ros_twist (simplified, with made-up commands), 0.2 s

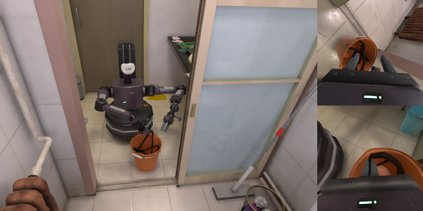R 442 173 307, -32 53 -79, 84 54 2, 4. L 535 287 415, 48 -49 -73, 51 -52 69, 66. Camera 1818 22 1556, -82 13 -56, 13 99 4

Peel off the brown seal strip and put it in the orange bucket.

right_twist: {linear: {x: 0.005, y: 0.007, z: -0.049}, angular: {x: -0.04, y: 0.09, z: -0.40}}
right_gripper: {position: 0.002}
left_twist: {linear: {x: 0.000, y: 0.000, z: 0.000}, angular: {x: 0.00, y: 0.00, z: 0.00}}
left_gripper: {position: 0.066}
